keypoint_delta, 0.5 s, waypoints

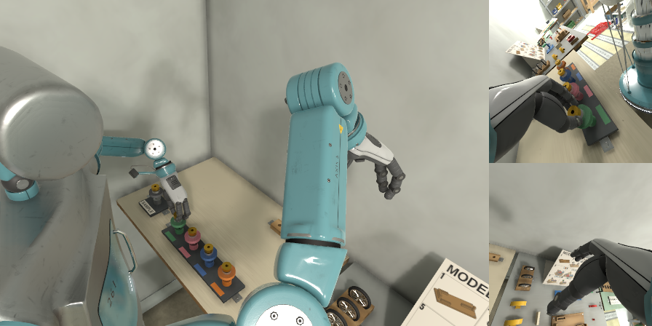R 201 375 440, 0 100 0, 98 0 22, 96, tips 15 -12 123, 21 106 124, 4 106 125. L -192 779 785, 0 100 0, -72 0 70, 19, tips 16 -28 124, 24 -61 125, 6 -63 125. Base. Camera 1670, 2 59 81, 100 -3 0

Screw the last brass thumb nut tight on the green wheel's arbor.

R499500500501500499501500500 L504502496497500503503500497t500501500i500499500m500499500 B500500500
